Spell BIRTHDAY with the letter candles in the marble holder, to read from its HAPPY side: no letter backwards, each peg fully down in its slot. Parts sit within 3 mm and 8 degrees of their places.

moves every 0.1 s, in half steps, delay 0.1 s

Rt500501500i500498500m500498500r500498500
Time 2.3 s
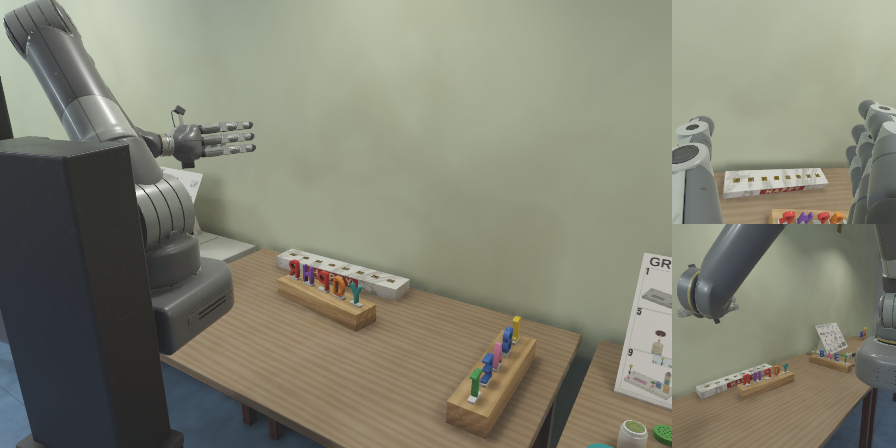C519 R426557604581507558558473423152t500408676i530590678m500590678r470590678e371490487

Rt500491495i500499499m500499499r500499499
Rt500507503i500486505m500486505r500486505
Rt500509503i500486504m500486504r500486504
Rt500510504i500486504m500486504r500486504
Rt500507502i500486503m500486503r500486503
Rt500506502i500487503m500486503r500487503
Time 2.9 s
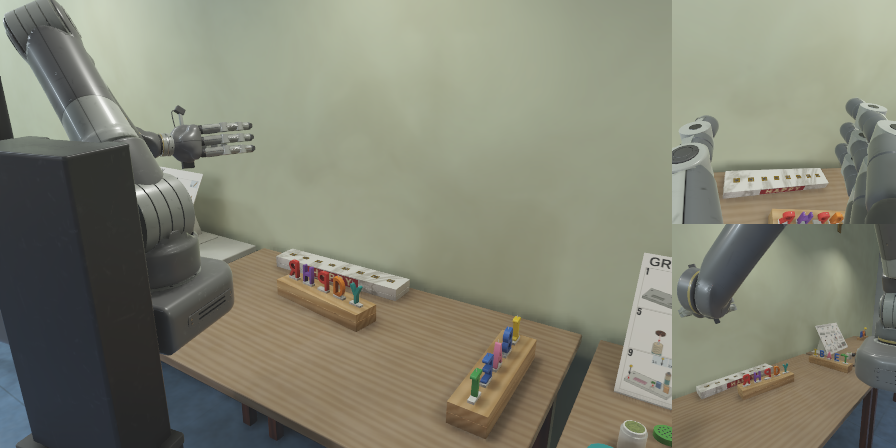C519 R426557604581507558558473423139t500413678i530576682m500576682r470576682e371490488

Rt500506502i500488502m500486502r500488502
Rt500506502m500486502
Rt500506501i500495500m500486501r500495500
Rt500505501i500496500m500486501r500496500
Rt500505500i500496499m500486500r500496499
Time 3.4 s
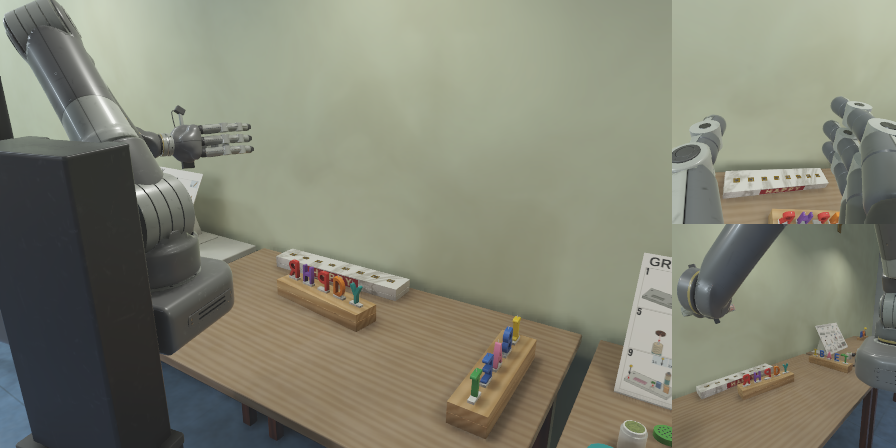C519 R426558604581507558558473423111t500421680i530561685m500555686r470561685e371490488

Rt500505500m500486499
Rt500506500i500497499m500486499r500497499
R516504500496498496500t500508500i500496499m500486498r500496499
R538512502490496491500t500509500i500495499m500486498r500495499
R570522503482494484500t500509500i500495499m500486497r500495499
